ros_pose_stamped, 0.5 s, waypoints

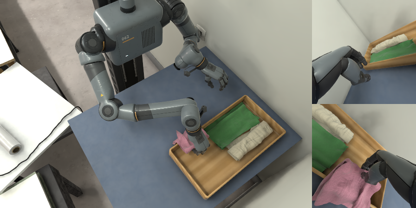R 626 -2 879, -21 -1 -98, 97 9 -21, 0, tips 15 45 121, 25 59 125, 6 60 125, -13 53 121. L 450 244 944, 27 17 -95, -79 -53 -32, 29, tips 16 -24 124, 26 -70 125, 6 -70 125, -15 -70 121. Base. Camera 863 -362 1938, -43 26 -87, 54 84 -1
right_pose: {position: {x: 0.6260, y: -0.0016, z: 0.8794}, orientation: {x: -0.670, y: -0.735, z: 0.077, w: 0.073}}
right_gripper: {position: 0.0000}
right_thumb: {thumb_x: 0.0151, thumb_y: 0.0447, thumb_z: 0.1205}
right_index: {index_x: 0.0246, index_y: 0.0587, index_z: 0.1246}
right_middle: {middle_x: 0.0056, middle_y: 0.0602, middle_z: 0.1249}
right_ring: {ring_x: -0.0131, ring_y: 0.0534, ring_z: 0.1210}
left_pose: {position: {x: 0.4496, y: 0.2437, z: 0.9437}, orientation: {x: -0.870, y: 0.467, z: -0.080, w: 0.138}}
left_gripper: {position: 0.0289}
left_thumb: {thumb_x: 0.0164, thumb_y: -0.0243, thumb_z: 0.1237}
left_index: {index_x: 0.0256, index_y: -0.0698, index_z: 0.1246}
left_middle: {middle_x: 0.0056, middle_y: -0.0697, middle_z: 0.1251}
left_ring: {ring_x: -0.0146, ring_y: -0.0699, ring_z: 0.1210}
base: {forward: 0.0000, left: 0.0000, turn_left: 0.000}

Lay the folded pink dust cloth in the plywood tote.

right_pose: {position: {x: 0.6371, y: -0.0023, z: 0.8634}, orientation: {x: -0.610, y: -0.783, z: 0.091, w: 0.077}}
right_thumb: {thumb_x: 0.0209, thumb_y: 0.0668, thumb_z: 0.1094}
right_index: {index_x: 0.0228, index_y: 0.0415, index_z: 0.1172}
right_middle: {middle_x: 0.0056, middle_y: 0.0513, middle_z: 0.1202}
right_ring: {ring_x: -0.0132, ring_y: 0.0537, ring_z: 0.1209}
left_pose: {position: {x: 0.4497, y: 0.2436, z: 0.9435}, orientation: {x: -0.868, y: 0.471, z: -0.077, w: 0.136}}
left_gripper: {position: 0.0279}
left_thumb: {thumb_x: 0.0165, thumb_y: -0.0248, thumb_z: 0.1238}
left_index: {index_x: 0.0254, index_y: -0.0689, index_z: 0.1245}
left_middle: {middle_x: 0.0056, middle_y: -0.0698, middle_z: 0.1251}
left_ring: {ring_x: -0.0145, ring_y: -0.0697, ring_z: 0.1209}
base: {forward: 0.0000, left: 0.0000, turn_left: -0.001}
